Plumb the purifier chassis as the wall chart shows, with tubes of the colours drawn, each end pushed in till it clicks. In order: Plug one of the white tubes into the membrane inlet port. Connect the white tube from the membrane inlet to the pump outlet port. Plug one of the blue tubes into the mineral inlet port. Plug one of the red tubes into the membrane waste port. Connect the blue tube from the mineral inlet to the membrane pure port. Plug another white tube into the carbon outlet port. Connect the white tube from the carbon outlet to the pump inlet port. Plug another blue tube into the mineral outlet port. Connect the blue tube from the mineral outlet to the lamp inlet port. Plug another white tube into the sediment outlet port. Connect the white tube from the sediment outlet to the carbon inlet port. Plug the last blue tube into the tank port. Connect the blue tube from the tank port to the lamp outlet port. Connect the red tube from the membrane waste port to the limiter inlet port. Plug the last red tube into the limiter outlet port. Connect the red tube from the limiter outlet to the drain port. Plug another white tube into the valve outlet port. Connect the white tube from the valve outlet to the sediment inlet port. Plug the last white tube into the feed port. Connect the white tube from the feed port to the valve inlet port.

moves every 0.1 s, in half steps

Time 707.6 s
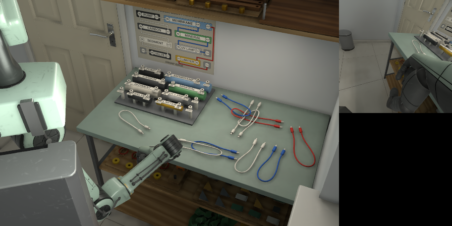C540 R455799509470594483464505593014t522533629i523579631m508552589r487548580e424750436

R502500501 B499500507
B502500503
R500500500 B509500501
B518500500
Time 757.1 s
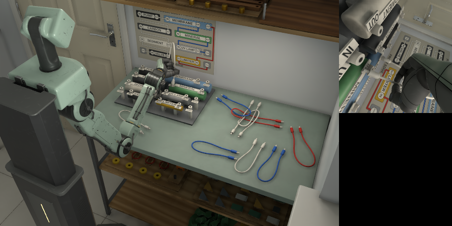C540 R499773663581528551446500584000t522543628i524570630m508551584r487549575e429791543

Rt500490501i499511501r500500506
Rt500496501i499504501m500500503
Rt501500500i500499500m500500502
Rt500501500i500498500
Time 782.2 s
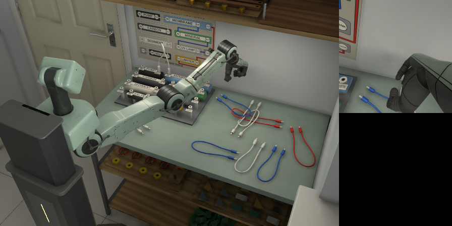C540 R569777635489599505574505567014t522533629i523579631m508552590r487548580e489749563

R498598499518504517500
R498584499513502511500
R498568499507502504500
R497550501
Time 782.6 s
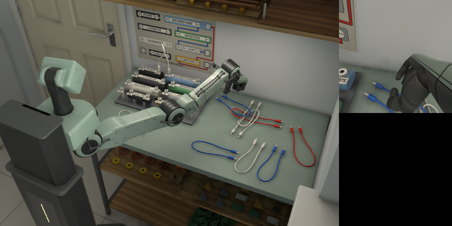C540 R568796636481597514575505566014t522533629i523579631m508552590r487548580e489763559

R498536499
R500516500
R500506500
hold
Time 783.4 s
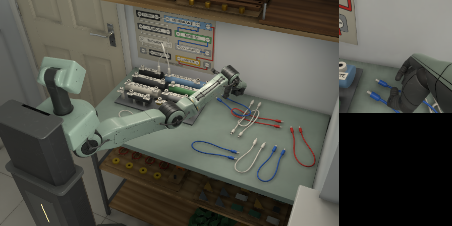C540 R567804638480597515575506566009t522536629i524576631m508552590r487548580e489765560

R492538518500498500500t500501499i500498499m500500499
R495536513t501506497i501494497m500500497r500500497
R499528504t500499500i500500501m499500500r500500501
R500514500t500500499i500499500r500500501
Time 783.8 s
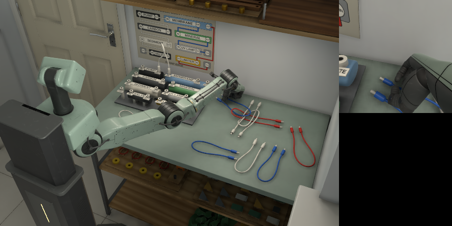C540 R566811640479597514574506567005t523539628i524573630m508552589r487548579e488766561

Rt499498501i499503501m500500502
Rt500500501
R500500500
R500502500t500502501i500499501
R500510500t500505500i500496500
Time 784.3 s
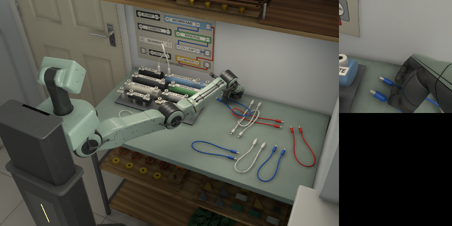C540 R566811640480597515574506567006t522538629i524574630m508552590r487548580e488767561

R500518500t500505500i501495500
R500516500t500504500i501495500
Ri500496501
Rt500502500i500496501
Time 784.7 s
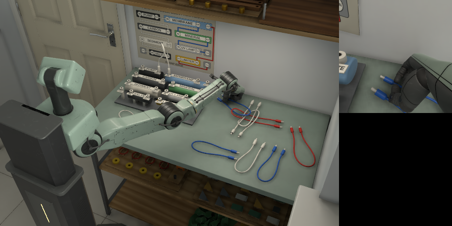C540 R566813640480597515574505567000t522543629i525568630m508552590r487548580e488767561

Rt500503500i500495500
R498510499t500504500i501495500
Ri501495500
Rt500504498i501496498m500500499
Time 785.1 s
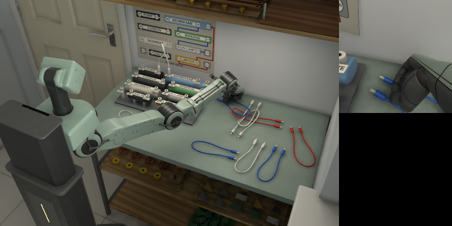C540 R566813640480597515574505567000t523545629i525565631m508552590r487548580e488768560

R498510499t501514492i502487492m500500497r500500497
R498504499t503522486i504479485m500499496r500500496
R499494502t503524485i503478485m500500496
R499480502t502522487i501482488m500500496r500500497
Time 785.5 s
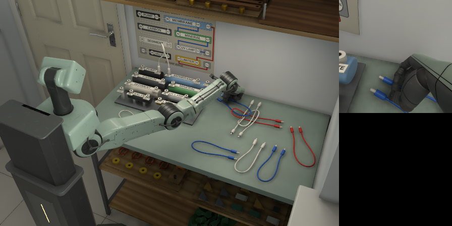C540 R566813640480597515574506567000t523546628i526562629m508552586r487548576e488767561

R500466500t501518490i502485491m500500496r500500497
R501460498t501514492i502489493m500500496r500500497
R501462498t501511495i502492496m500500496r500501497
R500476500t500511494i501491495m500500496r500501497
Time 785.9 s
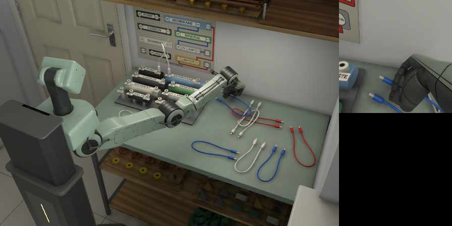C540 R566805640480597515574505567000t523546629i527563630m508552581r487549572e488765561

Rt500512494m500500496r500501497
Ri501490494m500501497r500501497
hold
Rm500502499r500501498
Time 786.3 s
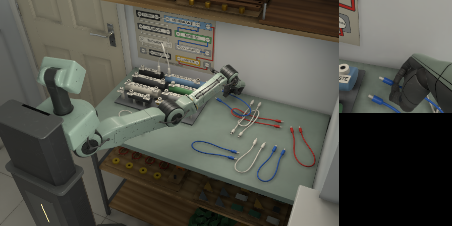C540 R566804640480597515574506567000t523546629i525563630m508553576r487550569e488764561

Rr500502499
hold
hold
R498494499
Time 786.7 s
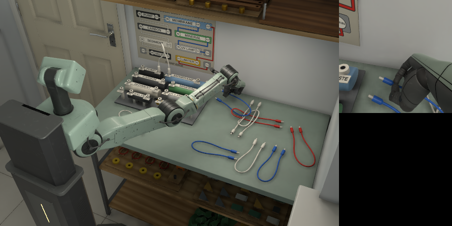C540 R566804640480597515574506567000t523546629i526563630m508554576r487552568e488764561

R498484499e500486500
R500472500e500468500
R500460500e500458500
R498452499e500456500
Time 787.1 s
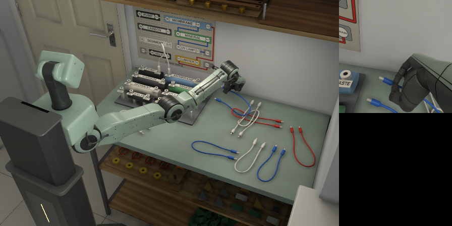C540 R566797640480597515574506567000t523546629i526563630m508554576r487552568e488758561

R500444500e502450501
R500448500e502452501
R500456500e500456500
R500460500e500458500
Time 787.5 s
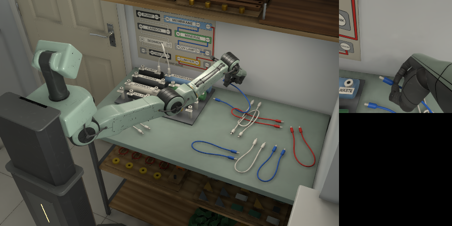C540 R566786640480597515574506567000t523546629i526563630m508554576r487552568e488748561

R500458500e500458500
R500458500e500458500
R500456500e500458500
R500460500e500460500
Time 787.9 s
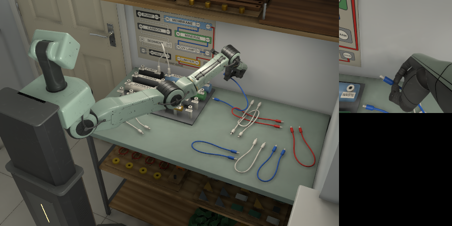C540 R566776640480597515574505567000t523546629i526563630m508554576r487552568e488738561

R500462500e500462500
R498462499e500462500
R498458499e500460500
R500456500e500456500
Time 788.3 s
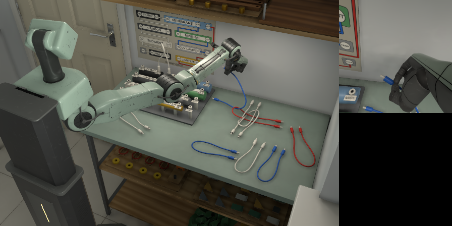C540 R566768640480597515574506567000t523546629i526563630m508554576r487552568e488730561

R500458500e500456500
R500460500e500458500
R500464500e500460500
R500472500e500466500
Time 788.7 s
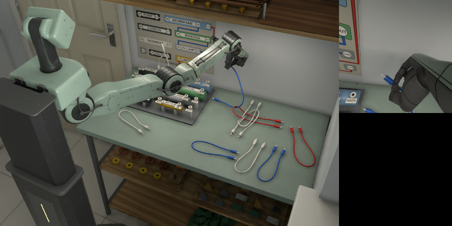C540 R566759640480597515574506567000t523545629i526563630m508554576r487552568e488721561

R500484500e501480498
hold
hold
Rt501515491i502487492
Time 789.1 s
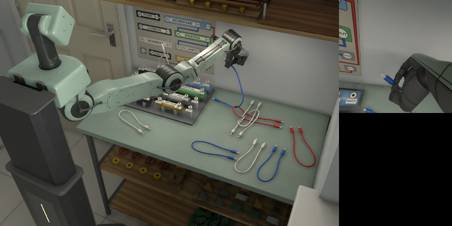C540 R566759640479597515574506567000t523545629i526563630m508554576r487552568e488718561

Rt502517490i503485491
Rt502520488i503483489
Rt502521487i503482488
R503496499t503524485i505480486
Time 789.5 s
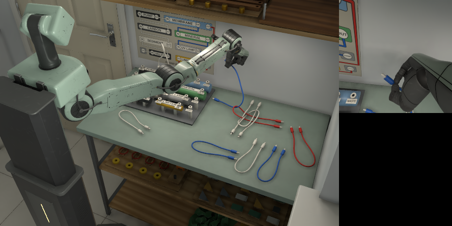C540 R566758640480597515574506567000t523546629i526563630m508554576r487552568e488718561

R509486492499498497500t504525484i505478485
R515478486496498492500t503525484
R513478486494494487500
R509480486491492482500
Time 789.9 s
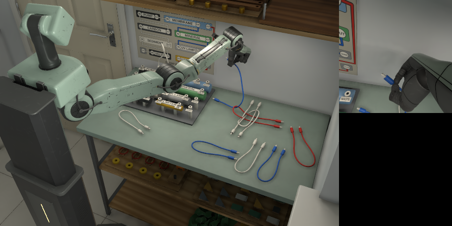C540 R570754637486598511572503569000t523546630i525563630m508554576r487552568e489717560

R505480487487490476500
R501478485486488472500
R498480482485486470500
R494482481483488469500
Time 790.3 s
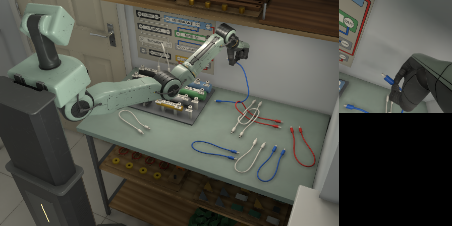C540 R571750633507600500566495575000t523546630i525563630m508554576r487552568e486726561

R491482484483488469500
R490484486481488468500
R490484486481490470500i505478484
R488484485481490470500
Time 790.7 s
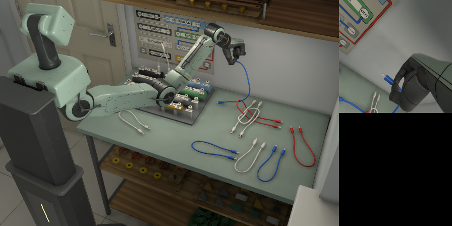C540 R570746629531594489557490581000t523546630i525563630m508554576r487552568e480736563

R487486483479490469500
R485488482479492469500t503525483
R484486484479492468500
R486486485479494468500
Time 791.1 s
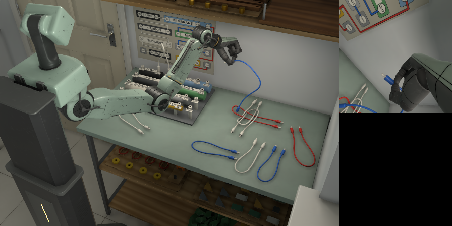C540 R568742625554582479549490586000t523546629i525563630m508554576r487552568e474746563

R486486485479496469500
R484486484479496469500
R484486484477498469500
R485484482476500471500
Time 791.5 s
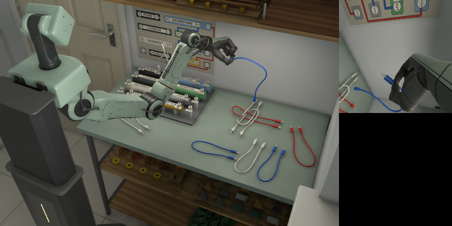C540 R565738620571562469545493589000t523546629i525563630m508554576r487552568e466755564

R485480482477500469500
R485478482477502469500
R485474482477504473500
R486468485481504476500
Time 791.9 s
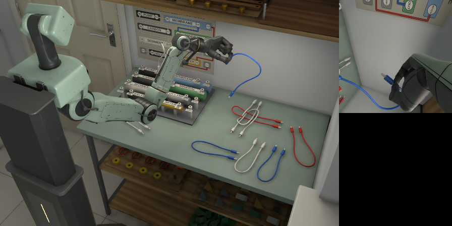C540 R562732616582540459545498589000t523546629i525563630m508554576r487552568e460761564

R489464488486502480500t503524484i505479485
R492462491490502486500t502520487i504482488m500500499r500500499
R496466492t502516490i503486491m500501497r500501498
R499472496t501512493i502489494m500501498
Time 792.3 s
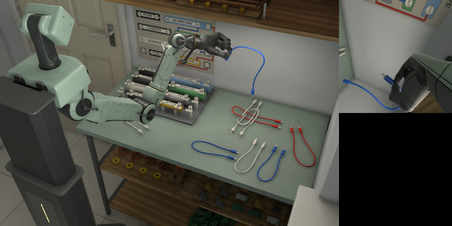C540 R561724614585530456546500589000t523546629i525563631m508555574r487553566e458761565

R501484498
Rm500499501r500499501
Rt500513493m500499502
hold
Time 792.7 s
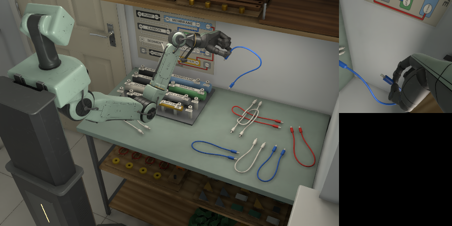C540 R561723614584531456546500589000t524546630i529563631m508554575r487552567e459760565

hold
hold
hold
hold
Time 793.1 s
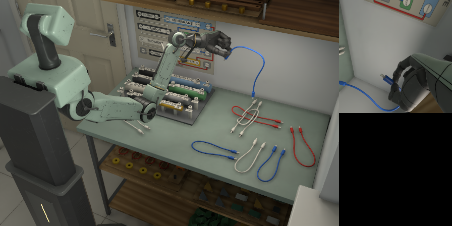C540 R561723614584531456546500589000t524546630i529563631m508554575r487552567e459760565

hold
hold
hold
hold
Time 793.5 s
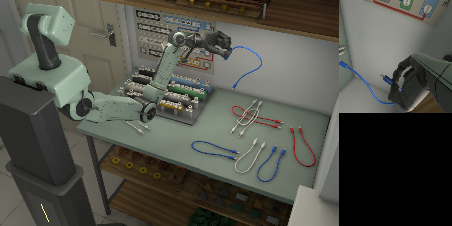C540 R561723614584531456546500589000t524546630i529563631m508554575r487552567e459760565

hold
hold
hold
hold
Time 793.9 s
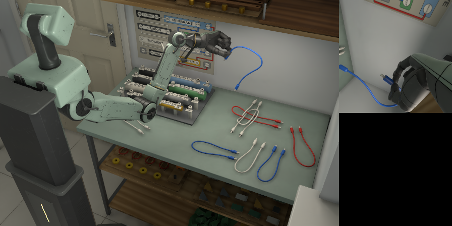C540 R561723614584531456546500589000t524546630i529563631m508554575r487552567e459760565

hold
hold
hold
hold
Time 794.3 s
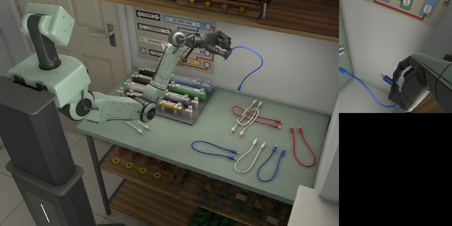C540 R561723614584531456546500589000t524546630i529563631m508554575r487552567e459760565

hold
hold
hold
hold
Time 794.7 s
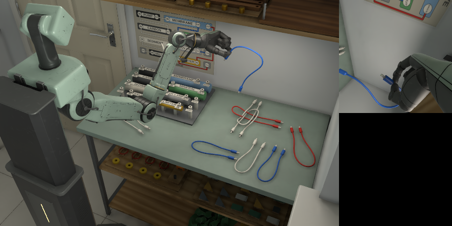C540 R561723614584531456546500589000t524546630i529563631m508554575r487552567e459760565

hold
hold
hold
hold
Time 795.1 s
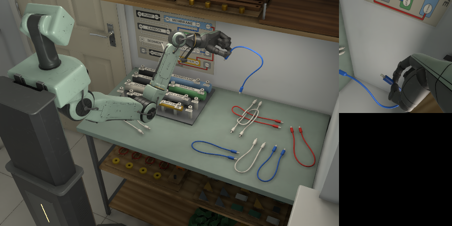C540 R561723614584531456546500589000t524546630i529563631m508554575r487552567e459760565

hold
hold
hold
hold
